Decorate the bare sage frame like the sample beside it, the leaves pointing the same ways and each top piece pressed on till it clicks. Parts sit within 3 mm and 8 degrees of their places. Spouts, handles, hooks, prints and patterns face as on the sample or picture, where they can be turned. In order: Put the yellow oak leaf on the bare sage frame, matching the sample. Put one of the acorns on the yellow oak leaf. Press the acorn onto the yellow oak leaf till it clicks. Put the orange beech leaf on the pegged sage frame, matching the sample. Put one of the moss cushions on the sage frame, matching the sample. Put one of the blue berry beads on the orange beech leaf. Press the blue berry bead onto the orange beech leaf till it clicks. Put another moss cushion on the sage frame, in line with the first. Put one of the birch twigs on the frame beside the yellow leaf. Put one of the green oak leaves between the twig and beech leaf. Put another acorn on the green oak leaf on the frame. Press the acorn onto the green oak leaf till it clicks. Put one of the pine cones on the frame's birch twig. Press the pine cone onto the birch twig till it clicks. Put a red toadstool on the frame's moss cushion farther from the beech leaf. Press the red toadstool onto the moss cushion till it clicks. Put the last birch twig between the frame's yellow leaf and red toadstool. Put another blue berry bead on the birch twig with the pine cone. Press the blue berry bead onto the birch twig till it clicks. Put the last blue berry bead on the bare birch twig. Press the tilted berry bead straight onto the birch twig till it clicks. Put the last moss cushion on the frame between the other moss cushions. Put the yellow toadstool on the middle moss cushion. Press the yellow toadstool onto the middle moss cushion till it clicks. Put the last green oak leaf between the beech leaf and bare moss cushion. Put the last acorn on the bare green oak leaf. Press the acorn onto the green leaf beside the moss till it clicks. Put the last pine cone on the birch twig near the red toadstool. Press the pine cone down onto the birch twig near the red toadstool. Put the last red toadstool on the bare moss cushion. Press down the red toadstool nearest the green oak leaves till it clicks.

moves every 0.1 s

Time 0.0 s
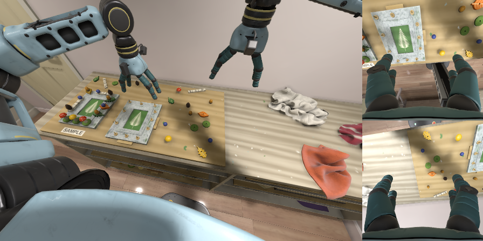C554 R542557337500600500405500531112t519434631i519566631m481566631r481434631e580514271 L462577345500600500595500470112t519566631i519434631m481434631r481566631e399534302 E518553

R501500498t500501500i500499500m500499500r500501500 L501499498t500499500i500501500m500501500r500499500
R507503492500498500500t500512500i500488500m500488500r500512500 L498501497500502500500t500488500i500512500m500512500r500488500
R516507483500496500500 L493503494500505500500
R528512471501492500500t500511500i500489500m500489500r500511500 L488505491501508500500t500489500i500511500m500511500r500489500
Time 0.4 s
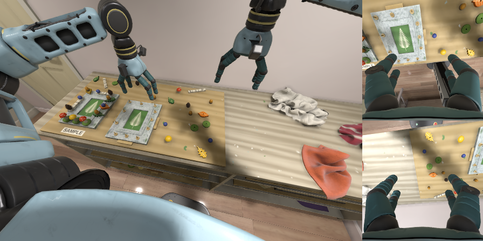C554 R546559334500600500404500528095t519445631i519556632m481556632r481444632e584513269 L460578344500600500594500466095t519555631i519444631m481444631r481556631e399535301 E518553

R537517462500490500500t500510499i500490499m500490499r500510499 L483507488501511500500t500489500i500511500m500511500r500489500
R543520456500488500500t500511500i500490500m500490500r500510500 L481508487500513500500t500489500i500511500m500511500r500489500
R545522454499487500500t500511500i500489500m500489500r500511500 L479509487500514501500t500489500i500511500m500511500r500489500
R545522454499487500500t500512500i500489500m500489500r500511500 L479509487500514501500t500489500i500511500m500511500r500489500
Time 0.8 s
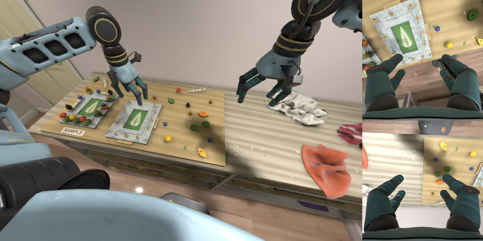C554 R560566320500600501401500513072t519457631i519545631m481545631r481455631e602515258 L453581340500600500588500452072t519543631i519455631m481455631r481545631e393539296 E518553

R545522454499487500500t500512500i500489500m500489500r500511500 L478509487500514501500t500489500i500511500m500511500r500489500
R545522454499487500500t500512500i500489500m500489500r500511500 L478509487500514500500t500489500i500511500m500511500r500489500
R545522453499487500500t500505500i500489500m500489500r500511500 L479510487500514500500t500495500i500511500m500511500r500489500
R544523454499487500500t500505500i500495500m500495500r500505500 L479510487500513500500t500495500i500505500m500505500r500495500
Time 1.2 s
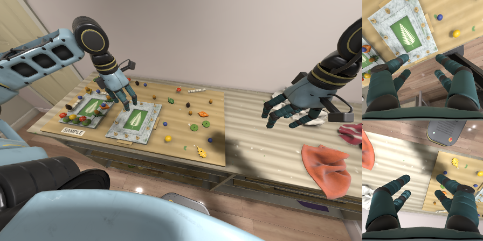C554 R576574304500600501400500497048t519469631i519533632m481533632r481467632e617523241 L445585336501600501578500437049t519532631i519467632m481467632r481533632e387545289 E518553

R545523454499487499500i500495500m500495500r500505500e525529448 L479510487500513501500t500497500i500505500m500505500r500495500
R545523454499487499500t500505499i500495499m500495499r500505499 L478509487499513501500t500495499i500505499m500505499r500495499
R545522454499487499500t500509498i500488497m500488497r500512497 L478509487499514501500t500490498i500514497m500514497r500486497
R544522454499487499500t500499500i500499500m500499500r500501500 L478509487500514500500t500499500i500501500m500501500r500499500
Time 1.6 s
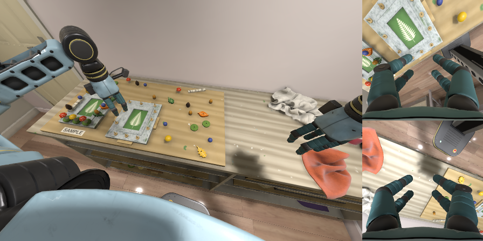C554 R592582288499600501402500481034t519475630i519525630m481525630r481475630e625535222 L437588332500600500566500425033t519525630i519475630m481475630r481525630e383550282 E518553

R545522454499487499500 L479509487500514500500
R545522454499487499500t500495501 L478510487500514500500t500505501
R545523454499487499500 L478510487500514501500m500497500
R541521458499488499500i500501500m500501500r500499500 L480509488500512501500t500501500i500499500r500501500
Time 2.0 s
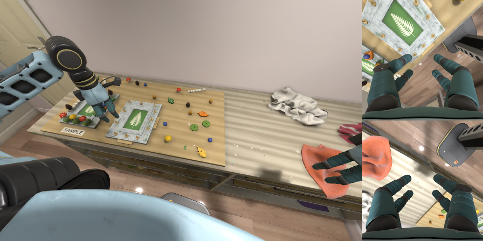C553 R608590273499600501406500465042t519471631i519529631m481529631r481471631e625552202 L429592328500600500552500415041t519529631i519471631m481471631r481529631e380556274 E518553

R535518463499490499500 L483507490500511501500
R524512474498493499500 L488505493500507500500
R513506486 L494503496500504500500
hold
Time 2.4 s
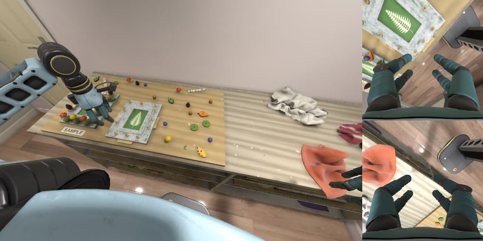C553 R616594265499600500409500458042t519471631i519529631m481529631r481471631e621561192 L426594326500600500545500410041t519529631i519471631m481471631r481529631e379559269 E518553

L499500500
R500500499
hold
R500502498 L500502499e501505502
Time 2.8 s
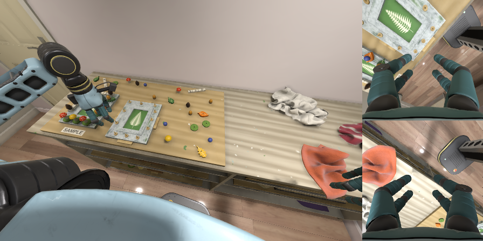C553 R616594264500600500409500458042t519471631i519529631m481529631r481471631e621561191 L425594326500600500545500410041t519529631i519471631m481471631r481529631e379559268 E518553

R500509499e500511500 L500508499e501511502
R500518499e500519500 L500517499e501520501
R500526499e499525499 L500525499e500524500
R500531499e499527498 L500531499e500526499
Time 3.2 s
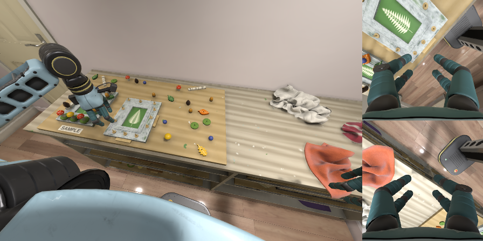C553 R616595264500600500409500458042t519471631i519529631m481529631r481471631e620561191 L426595326500600500545500410041t519529631i519471631m481471631r481529631e379559269 E518553

R500529499e499527499 L500530499e500526499
R500524499e500524499 L499525499e500524500
R500523499e500524500 L499523499500500500500e500524500
R499522499e500524500 L499522499e500524501
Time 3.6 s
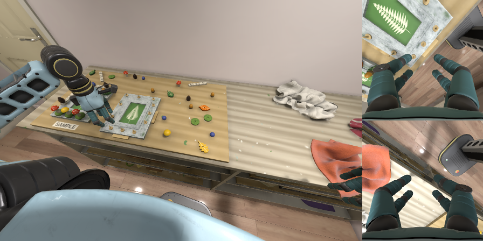C553 R616596264500600500409500458042t519471631i519529631m481529631r481471631e620561191 L425596326500600500545500410041t519529631i519471631m481471631r481529631e379559268 E518553

R499516499e501522501 L500516499e500522502
hold
R500502499
hold
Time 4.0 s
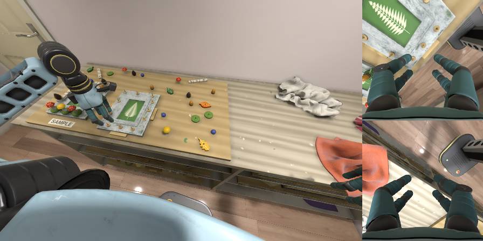C553 R616594264500600500409500458042t519471631i519529631m481529631r481471631e621561191 L426594326500600500545500410041t519529631i519471631m481471631r481529631e379559269 E518553

hold
hold
L506500498500508500500
L513500496500517500500
L521500495500528500500
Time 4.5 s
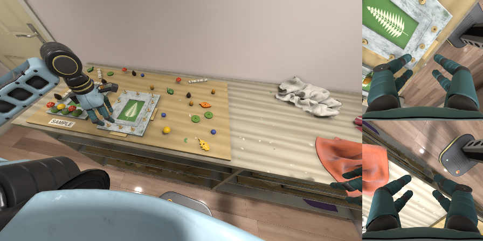C553 R616594264500600500409500458042t519471631i519529631m481529631r481471631e621561191 L428594325500600500537500407041t519529631i519471631m481471631r481529631e379559270 E518553

L525501494500534500500
L528502494500538500500
L528503493500538500500
L529503494500538499500
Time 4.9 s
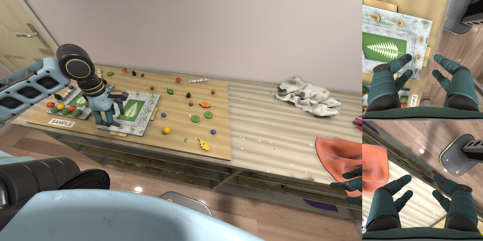C553 R616594264500600500409500458042t519471631i519529631m481529631r481471631e620561191 L437595324499600500493500400042t519529631i519471631m481471631r481529631e380555275 E518553

L529503493500539499500
L529504493499539499500
L528504493500539499500
L528504494500538499500
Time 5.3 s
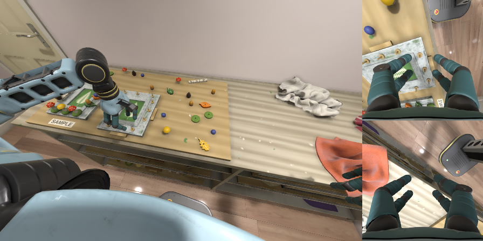C553 R616594264500600500409500458042t519471631i519529631m481529631r481471631e620561191 L447596322499600500448500415042t519529631i519471631m481471631r481529631e383551283 E518553

L528504494500538499500
L528503493500538500500e513484522
L529504493500539500500
L529503494500539500500
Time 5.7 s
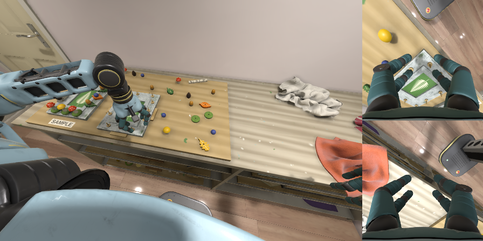C553 R616594264500600500409500458042t519471631i519529631m481529631r481471631e620561191 L458598320499600500414500449042t519529631i519471631m481471631r481529631e387546291 E518553

L528504494500539499500
L528504494500538499500
L528504494500538499500
L528504493500538500500e522486522
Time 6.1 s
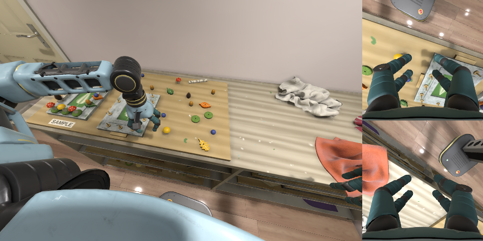C553 R616594264500600500409500458042t519471631i519529631m481529631r481471631e620561191 L468599318499600500400500494042t519529631i519471631m481471631r481529631e394542299 E518553

L528503493500539500500
L529503494500539499500
L529503494499539499500
L528504494499538499500
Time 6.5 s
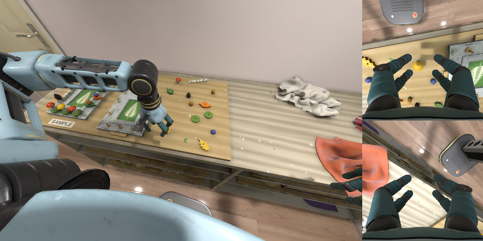C553 R616594264500600500409500458042t519471631i519529631m481529631r481471631e620561191 L479600316499600500409499542042t519529631i519471631m481471631r481529631e403537307 E518553

L528504493500538500500e527492518
L528504494500539499500e529492516
L528504494500539499500e529494515
L528504494500539499500
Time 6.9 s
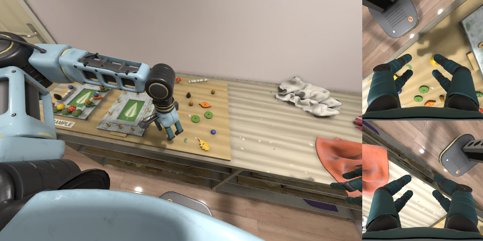C553 R616594264500600500409500458042t519471631i519529631m481529631r481471631e620561191 L489602314499600500439500579042t519529631i519471631m481471631r481529631e414535314 E518553

L528503493500538499500
L528503493500538499500
L528504494500538499500
L528504494500539499500
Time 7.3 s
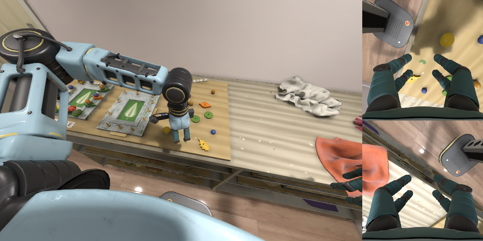C554 R616594264500600500409500458042t519471631i519529631m481529631r481471631e620561191 L500603312499600500482500598042t519529631i519471631m481471631r481529631e425535318 E518553

L528504494500539499500t500499500i500501500r500499500e532500508
L527504494500539499500t500495499i500508498m500507499r500492498
L527504494501539499500t500497500i500503500m500503500r500497500
L527503494501539499500t500493499i500510498m500510498r500490498
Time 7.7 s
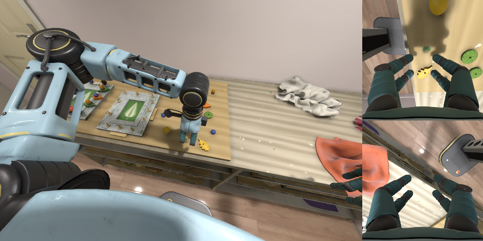C554 R616594264500600500409500458042t519471631i519529631m481529631r481471631e620562191 L509605310499600499525501597036t519527631i519474631m481473631r481526631e436536321 E518553

L528503493500538499500t500500501i500499501m500500501r500501501
L528504494500538500500t500501500
L526505494500536500500r500504501e530504501
L522507495500531499500m500498500
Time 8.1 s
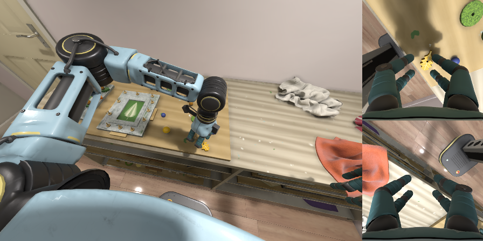C554 R616594264500600500409500458042t519471631i519529631m481529631r481471631e620561191 L520606308499600500571501571034t519526631i519475631m481475631r481525631e447538322 E518553

L516509495500524499500
L508507497500514499500
L503503499
hold
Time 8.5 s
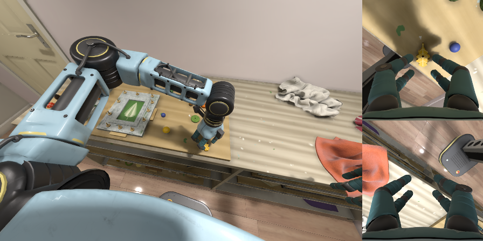C554 R615594264500600500409500458042t519471631i519529631m481529631r481471631e620561191 L525609307499600500584501554035t519526631i519475631m481474631r481526631e451540323 E518553

hold
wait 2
L498499499
L497499499
hold
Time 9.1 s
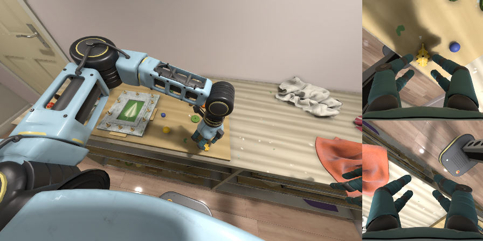C554 R616594264500600500409500458042t519471631i519529631m481529631r481471631e620561191 L524609307500600500584500554035t519526631i519475631m481474631r481526631e451540323 E518553

hold
L499500499
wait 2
L498503500500493500500
L498508501500487499500
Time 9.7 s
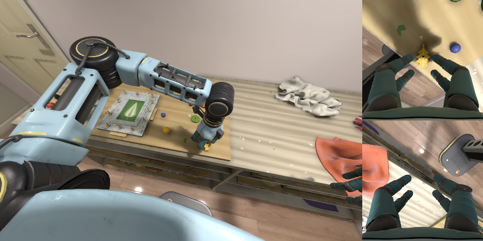C553 R616594264500600500409500458042t519471631i519529631m481529631r481471631e620561191 L524610307500600500582500557035t519526631i519475631m481474631r481526631e451540323 E518553

L498516501500494499500
L499523500500506500500
L499522500501510500500
L499517499t500495500i500506500m500505500r500495500
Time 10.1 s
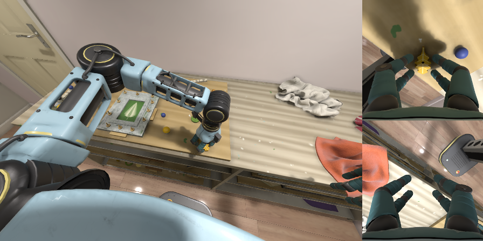C554 R616594264500600500409500458042t519471631i519529631m481529631r481471631e620562191 L524617307500600500584500555035t519526631i519475631m481474631r481526631e452543323 E518553

L499510499
Li500506500r500495500
Lt500495500i500505500m500504500r500495500
L499501500m500504500r500495500
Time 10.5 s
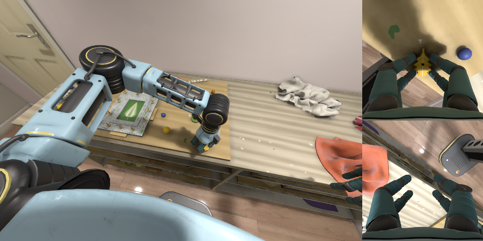C553 R616594264500600500409500458042t519471631i519529631m481529631r481471631e620562191 L524618307500600501584500554024t519520631i519480632m481479631r481521631e452545323 E518553

Lt500498500i500502499m500502500r500498499
Lt500498499i500506498m500505499r500494498
Lt500495498i500511496m500510497r500490497
L499500500t500493497i500514495m500513495r500487495
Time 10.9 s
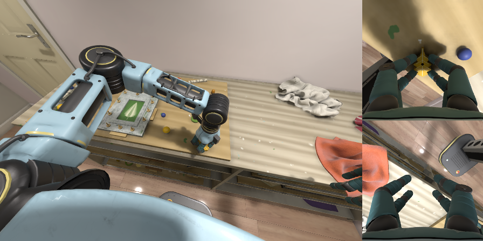C553 R616594264500600500409500458042t519471631i519529631m481529631r481471631e620561191 L524618307500600500584500554020t519518630i519482631m481480631r481519631e452545323 E518553

L498493500500499500500i500512496
L496485502500497500500m500512496r500488496e496490499
L489474507500491500500e486484499
L479468514500484500500
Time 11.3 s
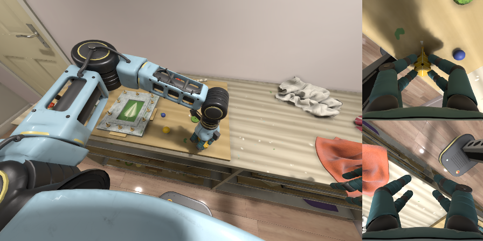C554 R615594264500600500409500458042t519471631i519529631m481529631r481471631e620562191 L522613309500600500580500560019t519518630i519482631m481481630r481519631e450542323 E518553

L468473523500474500500
L460484530500467500500
L455493534500462500500
L453497535500461500500e454497491
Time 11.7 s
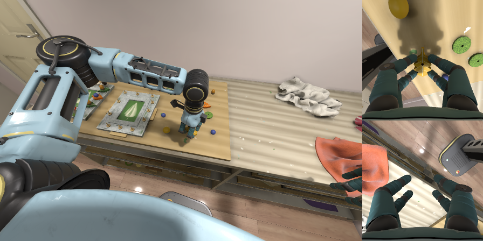C554 R616595264500600500409500458042t519471631i519529631m481529631r481471631e620562191 L509607320501600500550500586019t519518630i519482631m481481630r481519631e435539322 E518553

L453497535500461500500
L453497535500461501500
L453497535500461501500
L453498535500460501500
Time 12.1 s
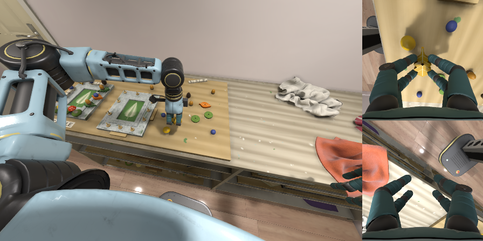C554 R616594264500600500409500458042t519471631i519529631m481529631r481471631e620562191 L492606332501600500504500600019t519518630i519482631m481481630r481519631e419539317 E518553

L453498535500460501500
L453498535500461501500e472502485
L453498535500461500500e477501486
L453498535501461500500
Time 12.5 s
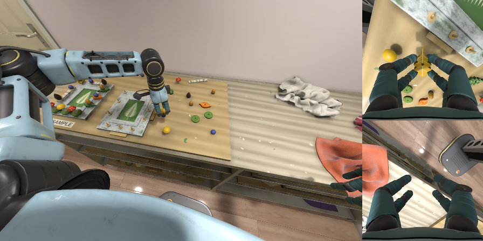C554 R616594264500600500409500458042t519471631i519529631m481529631r481471631e620562191 L476605345501600499456501590019t519518630i519482631m481481630r481519631e409540312 E518553

L454498535501461501500
L454497535500461501500
L454497535500461501500
L454498535500461501500
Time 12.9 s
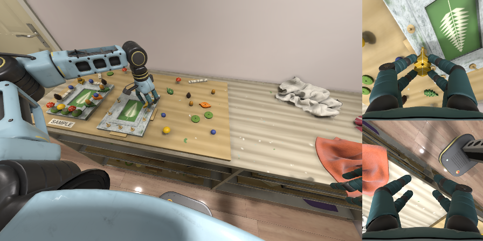C554 R616594264500600500409500458042t519471631i519529631m481529631r481471631e620562191 L459604358501600499419501559019t519518630i519482631m481481630r481519631e402542308 E518553

L454498535501461501500
L454498535501461501500e498499498
L454497535501461500500
L454497535501461500500
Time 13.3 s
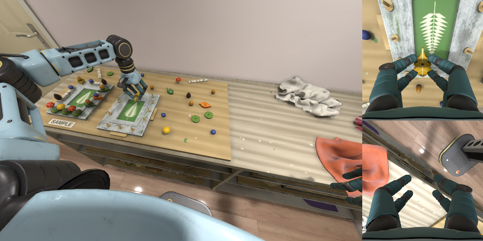C554 R616594264500600500409500458042t519471631i519529631m481529631r481471631e620562191 L443604370501600499401501514019t519518630i519482631m481481630r481519631e401543306 E518553

L454497535501461501500
L455498535501461501500
L457499534501462501500
L459501532501465501500
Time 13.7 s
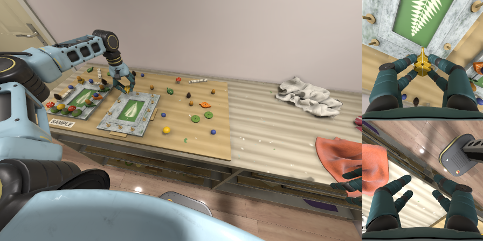C554 R616594264500600500409500458042t519471631i519529631m481529631r481471631e620562191 L427603383501600499406500467019t519518630i519482631m481481630r481519631e404544309 E518553

L467505526501472501500
L476508519501479501500
L487507510501488501500
hold
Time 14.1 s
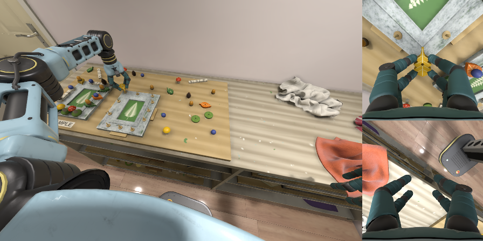C554 R616594264500600500409500458042t519471631i519529631m481529631r481471631e620562191 L419606389500600500417500445019t519518630i519482631m481481630r481519631e410546313 E518553

hold
hold
hold
hold
L501500500
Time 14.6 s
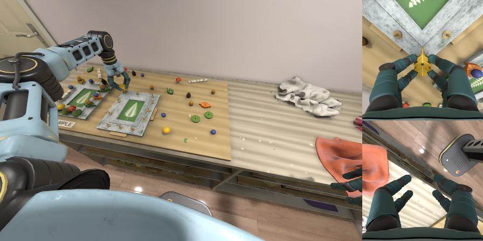C554 R616594264500600500409500458042t519471631i519529631m481529631r481471631e620562191 L419606389500600500417500445019t519518630i519482631m481481630r481519631e410546313 E518553

hold
L501499499
hold
hold
hold
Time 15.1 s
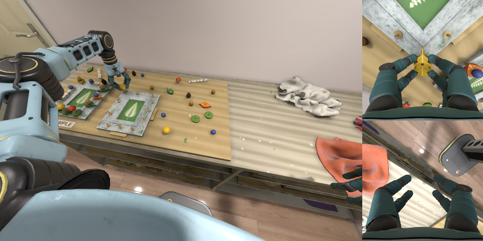C554 R616594264500600500409500458042t519471631i519529631m481529631r481471631e620562191 L419606389500600500417500445019t519518630i519482631m481481630r481519631e410546313 E518553

L499503499
L499506500
L499509500e503501501
L499510500e503501501
